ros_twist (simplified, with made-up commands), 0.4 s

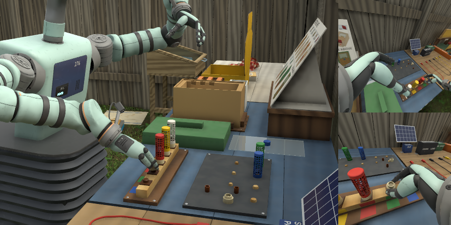R 514 -239 905, 34 55 -76, 85 -53 0, 11, tips 13 22 104, 13 55 106, 5 37 57. L 481 86 1185, -9 -78 -62, -99 2 13, 81, tips 13 10 103, 18 -89 104, 3 -89 105. Base. Camera 926 -1178 1351, -35 89 -29, 93 36 0

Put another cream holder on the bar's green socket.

right_twist: {linear: {x: 0.000, y: 0.000, z: 0.000}, angular: {x: 0.00, y: 0.00, z: 0.00}}
right_gripper: {position: 0.010}
right_thumb: {thumb_x: -0.003, thumb_y: -0.013, thumb_z: 0.003}
right_index: {index_x: -0.002, index_y: 0.011, index_z: 0.003}
right_middle: {middle_x: 0.000, middle_y: 0.000, middle_z: 0.000}
left_twist: {linear: {x: 0.000, y: 0.000, z: 0.000}, angular: {x: 0.00, y: 0.00, z: 0.00}}
left_gripper: {position: 0.081}
left_thumb: {thumb_x: 0.000, thumb_y: 0.000, thumb_z: 0.000}
left_index: {index_x: 0.000, index_y: 0.000, index_z: 0.000}
left_middle: {middle_x: 0.000, middle_y: 0.000, middle_z: 0.000}
cmd_vel: {linear: {x: 0.000, y: 0.000}, angular: {z: 0.000}}
